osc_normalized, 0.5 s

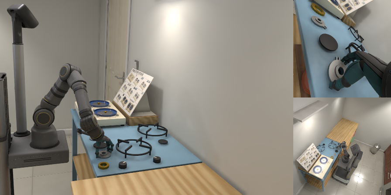R 327 -223 11, 1 1 -100, 86 51 1, 64, tips 12 0 104, 18 77 105, 3 77 105. Base. Camera 51 -1404 605, 37 90 -24, 93 -36 7

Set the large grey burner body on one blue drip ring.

[0.067, 0.122, 0.259, -0.002, 0.003, -0.048, -0.23, 0.000, 0.000, 0.000, 0.000, 0.000, 0.000, 0.000, 0.000, 0.000, 0.000, 0.000, 0.000]
